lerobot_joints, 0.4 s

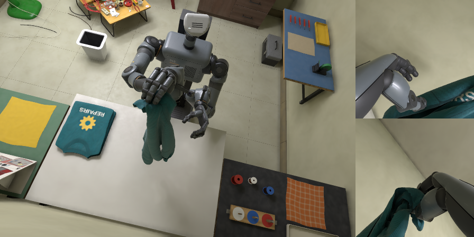R joints 100 27 -37 66 -33 -56 66, 656 -38 841, 97 -23 9, -9 2 100, 2, tips 15 40 122, 25 58 125, 6 58 129, -13 48 121. L joints 35 9 -18 130 -23 -69 123, 572 108 521, 76 -61 21, -62 -78 -1, 51, tips 17 -13 124, 27 -80 125, 6 -81 124, -16 -82 121. Torso joints 621. Base. Camera 896 24 1324, -40 3 -92, -24 96 13
{"right_j1.pos": 100.2, "right_j2.pos": 26.7, "right_j3.pos": -37.4, "right_j4.pos": 66.5, "right_j5.pos": -33.0, "right_j6.pos": -56.4, "right_j7.pos": 66.0, "right_grip.pos": 2, "right_thumb_x.pos": 14.9, "right_thumb_y.pos": 39.8, "right_thumb_z.pos": 122.4, "right_index_x.pos": 24.5, "right_index_y.pos": 58.3, "right_index_z.pos": 125.1, "right_middle_x.pos": 5.6, "right_middle_y.pos": 57.8, "right_middle_z.pos": 128.9, "right_ring_x.pos": -12.6, "right_ring_y.pos": 47.9, "right_ring_z.pos": 121.4, "left_j1.pos": 35.2, "left_j2.pos": 8.6, "left_j3.pos": -18.0, "left_j4.pos": 130.4, "left_j5.pos": -23.4, "left_j6.pos": -69.0, "left_j7.pos": 123.2, "left_grip.pos": 54, "left_thumb_x.pos": 17.1, "left_thumb_y.pos": -12.7, "left_thumb_z.pos": 123.8, "left_index_x.pos": 26.6, "left_index_y.pos": -80.5, "left_index_z.pos": 124.8, "left_middle_x.pos": 5.6, "left_middle_y.pos": -80.9, "left_middle_z.pos": 124.4, "left_ring_x.pos": -15.7, "left_ring_y.pos": -81.6, "left_ring_z.pos": 121.1, "t1.pos": 621.1, "forward.pos": 0.0, "left.pos": 0.0, "turn_left.pos": 0.0}

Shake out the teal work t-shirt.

{"right_j1.pos": 100.1, "right_j2.pos": 26.8, "right_j3.pos": -37.4, "right_j4.pos": 66.3, "right_j5.pos": -33.2, "right_j6.pos": -56.1, "right_j7.pos": 66.3, "right_grip.pos": 0, "right_thumb_x.pos": 22.5, "right_thumb_y.pos": 76.9, "right_thumb_z.pos": 100.1, "right_index_x.pos": 22.5, "right_index_y.pos": 34.0, "right_index_z.pos": 113.3, "right_middle_x.pos": 5.6, "right_middle_y.pos": 35.7, "right_middle_z.pos": 116.7, "right_ring_x.pos": -12.2, "right_ring_y.pos": 48.6, "right_ring_z.pos": 121.3, "left_j1.pos": 35.1, "left_j2.pos": 8.7, "left_j3.pos": -18.0, "left_j4.pos": 130.5, "left_j5.pos": -23.4, "left_j6.pos": -69.0, "left_j7.pos": 123.2, "left_grip.pos": 54, "left_thumb_x.pos": 17.2, "left_thumb_y.pos": -12.4, "left_thumb_z.pos": 123.8, "left_index_x.pos": 26.7, "left_index_y.pos": -80.7, "left_index_z.pos": 124.8, "left_middle_x.pos": 5.6, "left_middle_y.pos": -80.6, "left_middle_z.pos": 124.5, "left_ring_x.pos": -16.1, "left_ring_y.pos": -81.7, "left_ring_z.pos": 121.1, "t1.pos": 621.2, "forward.pos": 0.1, "left.pos": 0.0, "turn_left.pos": 0.0}
